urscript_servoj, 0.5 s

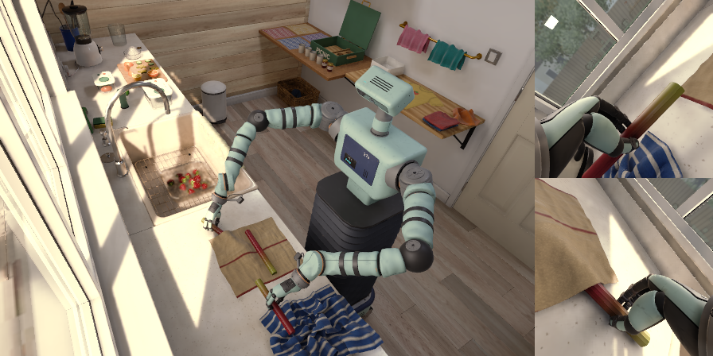R joints 84 45 -109 70 86 -24 42, 617 -190 925, 0 0 -100, 93 37 0, 16, tips 12 24 105, 18 53 106, 4 53 105. L joints 77 62 -94 96 40 -49 102, 600 248 992, 26 0 -97, -97 1 -26, 17, tips 12 -23 105, 18 -53 105, 3 -52 105. Torso joints 338. Base. Camera 966 700 2063, -41 -62 -67, -86 51 6
servoj([1.4644, 0.7879, -1.8953, 1.2206, 1.5066, -0.4170, 0.7296]) # right
rq_move(204) # right
set_thumb([0.012, 0.024, 0.105]) # right
set_index([0.018, 0.053, 0.106]) # right
set_middle([0.004, 0.053, 0.105]) # right
servoj([1.3457, 1.0864, -1.6359, 1.6732, 0.6972, -0.8626, 1.7871]) # left
rq_move(202) # left
set_thumb([0.012, -0.023, 0.105]) # left
set_index([0.018, -0.053, 0.105]) # left
set_middle([0.003, -0.052, 0.105]) # left
set_torso([0.338])
set_base([0.000, 0.000, 0.0000])

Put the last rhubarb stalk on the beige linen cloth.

servoj([1.4016, 0.8179, -1.8104, 1.1245, 1.7219, -0.4393, 0.4276]) # right
rq_move(249) # right
set_thumb([0.014, 0.043, 0.098]) # right
set_index([0.017, 0.041, 0.102]) # right
set_middle([0.004, 0.048, 0.103]) # right
rq_move(249) # left
set_thumb([0.013, -0.035, 0.102]) # left
set_index([0.017, -0.046, 0.103]) # left
set_middle([0.003, -0.045, 0.102]) # left
set_base([0.000, 0.000, -0.0001])
